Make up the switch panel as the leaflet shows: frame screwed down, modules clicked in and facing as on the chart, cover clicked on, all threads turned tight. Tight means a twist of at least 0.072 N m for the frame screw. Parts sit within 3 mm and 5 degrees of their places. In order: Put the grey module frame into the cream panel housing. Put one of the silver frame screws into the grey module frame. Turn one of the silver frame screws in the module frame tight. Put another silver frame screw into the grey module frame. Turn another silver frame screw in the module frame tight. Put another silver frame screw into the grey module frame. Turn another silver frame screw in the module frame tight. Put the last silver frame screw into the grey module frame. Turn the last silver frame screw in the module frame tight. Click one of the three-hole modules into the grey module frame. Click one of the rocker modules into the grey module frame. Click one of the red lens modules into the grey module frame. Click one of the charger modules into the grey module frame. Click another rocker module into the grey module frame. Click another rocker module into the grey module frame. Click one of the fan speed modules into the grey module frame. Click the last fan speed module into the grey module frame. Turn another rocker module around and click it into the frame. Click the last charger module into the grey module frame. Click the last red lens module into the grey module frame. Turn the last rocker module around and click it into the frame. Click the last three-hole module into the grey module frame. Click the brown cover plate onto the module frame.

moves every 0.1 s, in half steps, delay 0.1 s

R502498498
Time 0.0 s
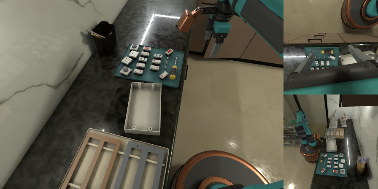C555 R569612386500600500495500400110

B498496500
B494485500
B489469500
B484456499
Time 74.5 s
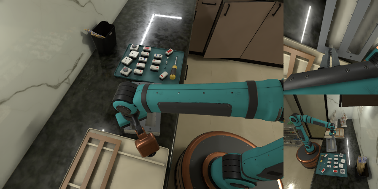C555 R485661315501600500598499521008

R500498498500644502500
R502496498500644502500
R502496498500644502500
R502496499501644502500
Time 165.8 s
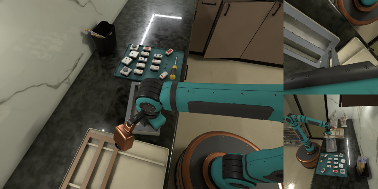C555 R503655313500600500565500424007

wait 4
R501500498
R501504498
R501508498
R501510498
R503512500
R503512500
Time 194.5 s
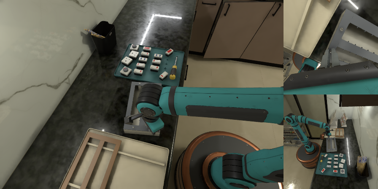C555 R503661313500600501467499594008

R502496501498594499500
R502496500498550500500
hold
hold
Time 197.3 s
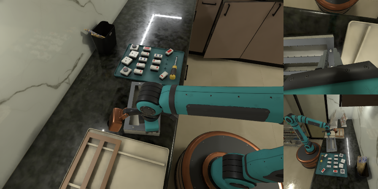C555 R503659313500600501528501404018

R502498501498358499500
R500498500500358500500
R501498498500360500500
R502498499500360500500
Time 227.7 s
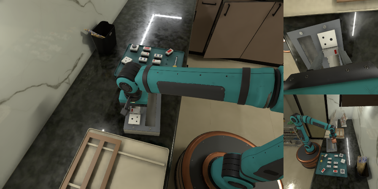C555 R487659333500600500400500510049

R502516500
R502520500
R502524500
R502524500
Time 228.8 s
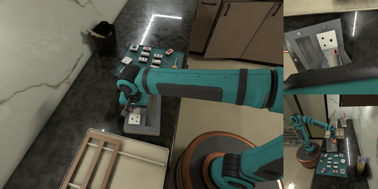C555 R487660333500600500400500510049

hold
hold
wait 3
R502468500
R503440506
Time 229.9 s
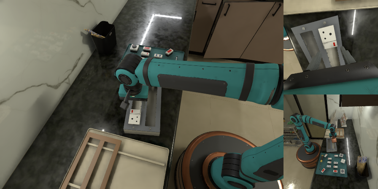C555 R488649340500600500401500510062

R523488658500506500500
R524496664502508500500
R524498666502508500500
R524498666502508500500
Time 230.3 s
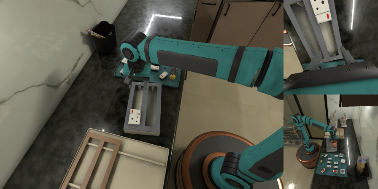C555 R491647365499600499401500513062

R524498666502508500500
R523498666502508500500
R523498664502508500500
R523498665502508500500
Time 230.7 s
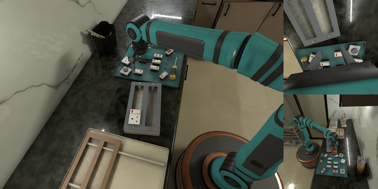C555 R494647392499600499402500518062

R523500665502508500500
R525498666502508500500
R525498666502508500500
R524498663502508500500
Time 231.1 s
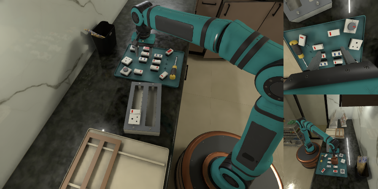C555 R498647419499600499402500522062

R522504653
R520510637502506500500
R515524614
R512536586
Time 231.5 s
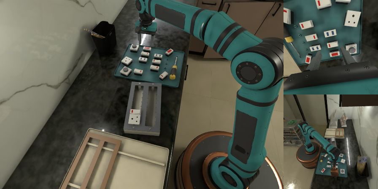C555 R501648444499600499403500526062

R508544552
R505542526
R504528507
hold
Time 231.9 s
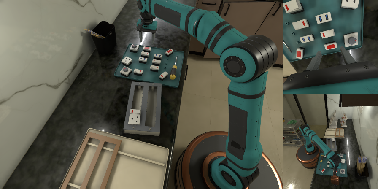C555 R502655453500600500404500526062

R502502499
hold
hold
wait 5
R501496496
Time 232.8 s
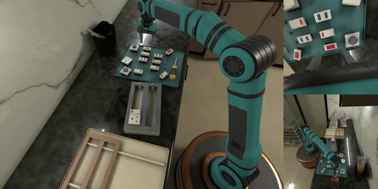C555 R502656453500600500404500526062

hold
hold
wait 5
R502510499
R502526499
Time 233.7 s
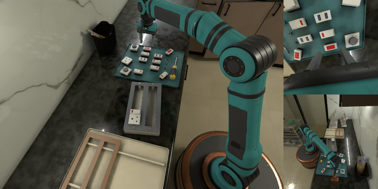C555 R502656453500600500404500526062

R502540499
R501546498
R501542498
R501532498
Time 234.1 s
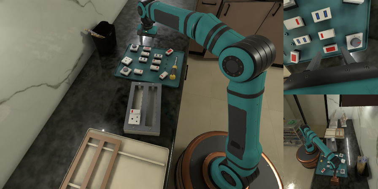C555 R502663453500600500404500526062

R501520498
hold
hold
R502496499500500500460
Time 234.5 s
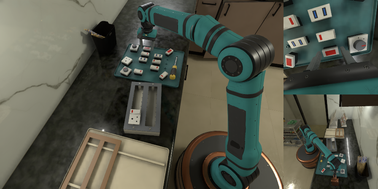C555 R502666453500600500404500526062

R502496499500500500460
R502496499500500500460
R501496498500500500490
R501496498500500500490
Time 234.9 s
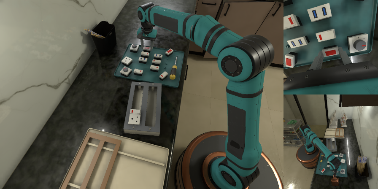C555 R502666453500600500404500526049

R501496498500500500490
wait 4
R501468498
R503438495
R501402481
R497388459500498500500
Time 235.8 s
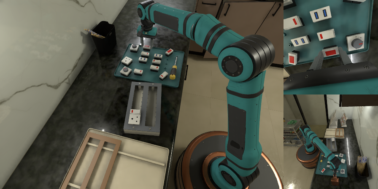C555 R502659452500600500404500526049

R490402420
R486428381500496500500
R483458353500494500500
R483480341500492500500
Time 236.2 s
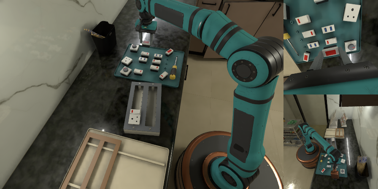C555 R500646437500600500403500525049

R482492338500492500500
R482496338500492500500
R481496334498492500500
R480496334498492500500
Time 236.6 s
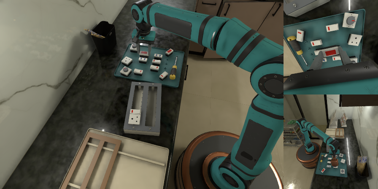C555 R497646411500600501402500520049

R480498335498492500500
R480498335500492500500
R482498335500492500500
R482496335498492500500
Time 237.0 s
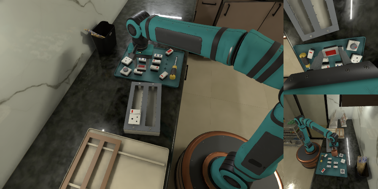C555 R493646384500600501401500516049

R482496337498492502500
R480496339498492502500
R482498349
R483500361498496500500
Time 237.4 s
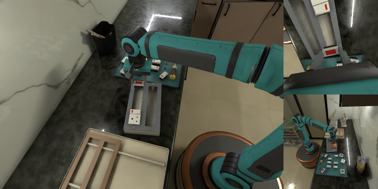C555 R490646358500600501401500512049

R486506381
R489512401498498500500
R493522432
R496528460
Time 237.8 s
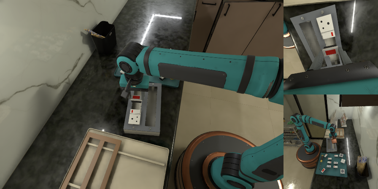C555 R488648341500600500401500510049

R498522482
hold
hold
hold
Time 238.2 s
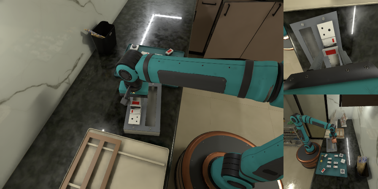C555 R487651339500600500401500510049

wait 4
R502500500
R502506500
R502510500
R504512500
R504512500
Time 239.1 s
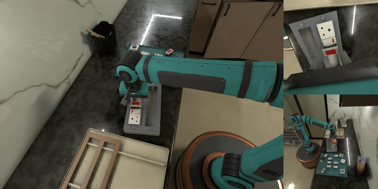C555 R487652339500600500401500510049

R504514500
R502514500
R502514498
R502512498
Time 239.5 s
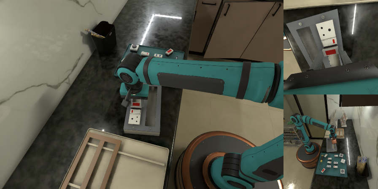C555 R488655339500600500401500510049

R502512498
R502514500
R502514500
R502516500
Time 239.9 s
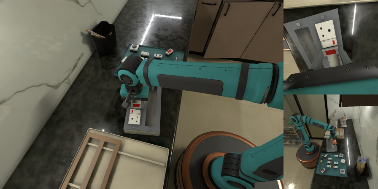C555 R488657339500600500401500510049

R502518500
R502516500
R502518500
R502520500
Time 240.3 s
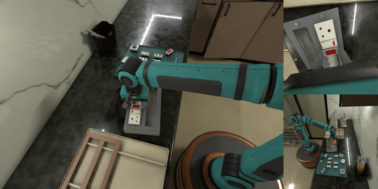C555 R488658339499600500401499510049

R502524500
R502522500
R502526500
R502498500
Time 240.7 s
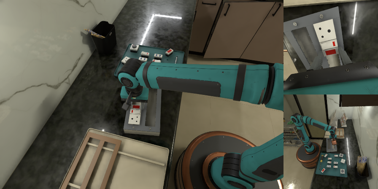C555 R488660339499600500401499510049

hold
hold
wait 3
R502496500500500500513
hold
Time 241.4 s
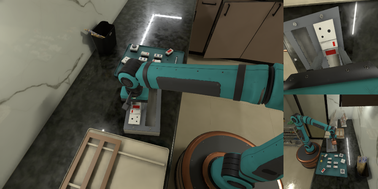C555 R488660339499600500401499510050

hold
hold
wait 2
R504470500
R503444506
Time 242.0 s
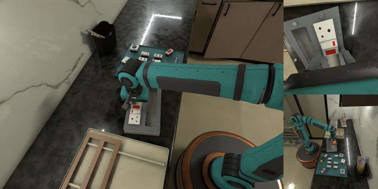C555 R488659339500600500401500510062

R506426536
R507430572
R512450611500504500500
R514470637500506498500
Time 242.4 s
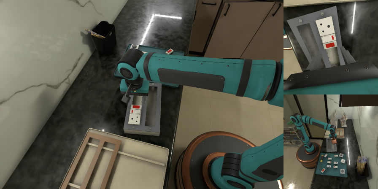C555 R488649346499600500401499510062

R516486653502510500500
R517494659502510500500
R517498659502510500500
R517498659502510500500
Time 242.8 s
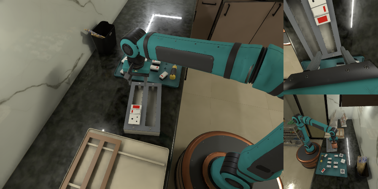C555 R490647370500600500401500515062

R516498660502510500500
R516498660502510500500
R516498658502510500500
R517500656502510500500
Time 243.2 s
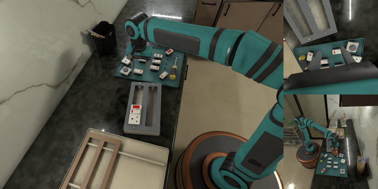C555 R493647396500600499402500521062

R515504646502510500500
R514510630
R511524604
R507536577502502499500
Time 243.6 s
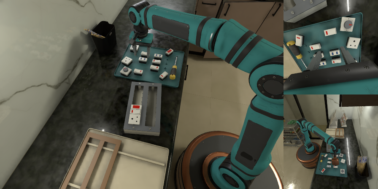C555 R495648420500600500403500525062

R506544546
R504540524
R504526507
R502512501
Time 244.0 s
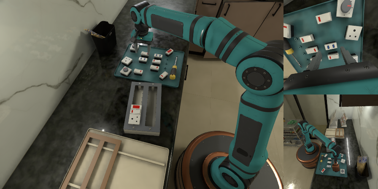C555 R495655428500600500403500526062

hold
hold
hold
hold
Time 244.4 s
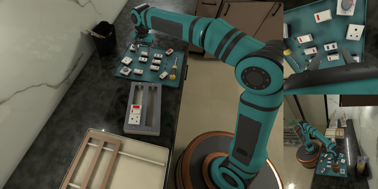C555 R495656428500600500403500526062

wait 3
R501510498
R501526498
R501542498
R502546499
R502540499
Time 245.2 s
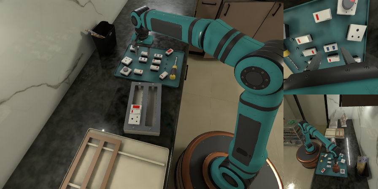C555 R495661428500600500403500526062

R503532497
R501520498
hold
hold
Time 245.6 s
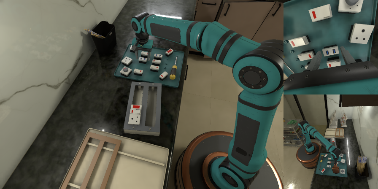C555 R495666428500600500403500526062

R501498498500502500460
R501498498500502500460
R501498498500500500460
R502496499500500500490
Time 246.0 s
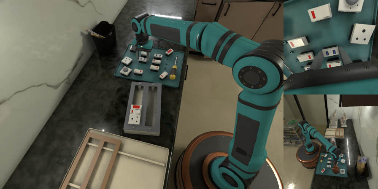C555 R495666428500600500404500527049

R502496499500500500490
R502496499500500500490
hold
hold
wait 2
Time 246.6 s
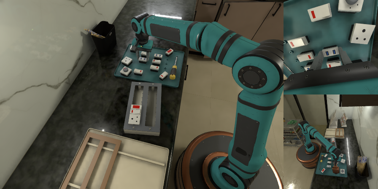C555 R495666428500600500404500526049

R501468498
R502436493
R501402479
R499388459501498502500
R496402424501496502500
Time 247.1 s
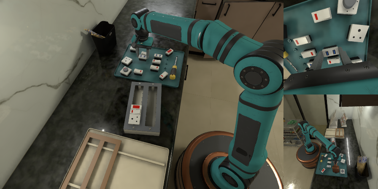C555 R495657426500600500404500526049

R492428392500492500500
R489460366500492500500
R489482356500490500500
R490492352498490500500
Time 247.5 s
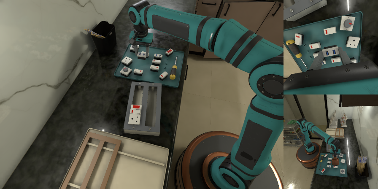C555 R494646410500600501403500523049

R489496353498490500500
R490496353498490500500
R489498351498490500500
R489498352498490500500
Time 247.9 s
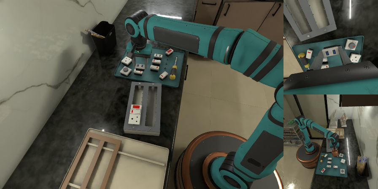C555 R492646386500600501401500517049

R488498352498492500500
R488498356500492500500
R489500362500492500500
R490506376
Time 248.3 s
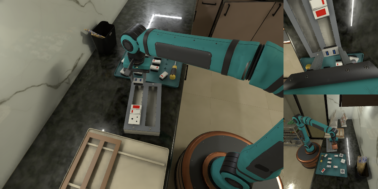C555 R490646363500600501401500512049

R492512396
R494522426
R497526456
R500522480
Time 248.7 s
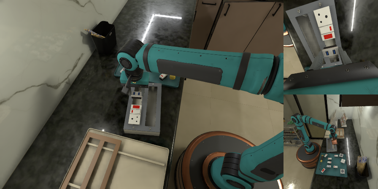C555 R488648347500600501401500510049

R501512492
hold
hold
hold
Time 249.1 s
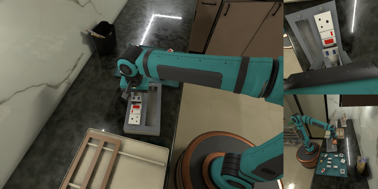C555 R488651345500600500401500510049

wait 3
R502500500
R502504500
R502508498
R502512498
R502512498
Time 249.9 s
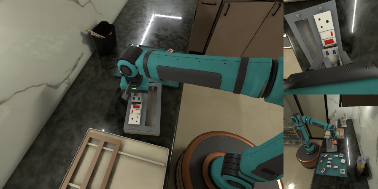C555 R488652345500600500401500510049

R502512498
R502512500
R502512498
R502514500
